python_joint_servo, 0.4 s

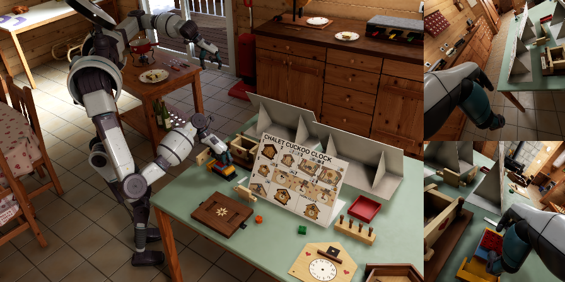R joints 21 34 -30 122 -4 -105 86, 550 -260 74, 9 4 -100, 59 -81 3, 34, tips 22 21 139, 23 96 141, 9 54 92. L joints 100 77 -88 127 67 -61 41, 578 300 352, 0 -1 -100, -97 26 0, 46, tips 21 -12 153, 21 -104 154, 8 -54 93. Torso joints 552. Base. Camera 446 -1797 1295, 3 82 -58, 99 -10 -9
right.servo_j([0.363, 0.587, -0.518, 2.133, -0.071, -1.838, 1.505])
right.gripper.move(0.034)
right.move_thumb(0.022, 0.021, 0.139)
right.move_index(0.023, 0.096, 0.141)
right.move_middle(0.009, 0.054, 0.092)
left.servo_j([1.753, 1.341, -1.542, 2.220, 1.177, -1.070, 0.723])
left.gripper.move(0.046)
left.move_thumb(0.021, -0.012, 0.153)
left.move_index(0.021, -0.104, 0.154)
left.move_middle(0.008, -0.054, 0.093)
torso.move(0.552)
base.move(0.000, 0.000, 0.000)

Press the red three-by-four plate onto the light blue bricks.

right.servo_j([0.427, 0.567, -0.538, 2.103, -0.045, -1.950, 1.434])
right.gripper.move(0.035)
right.move_thumb(0.023, 0.020, 0.139)
right.move_middle(0.009, 0.054, 0.093)
left.move_thumb(0.021, -0.013, 0.153)
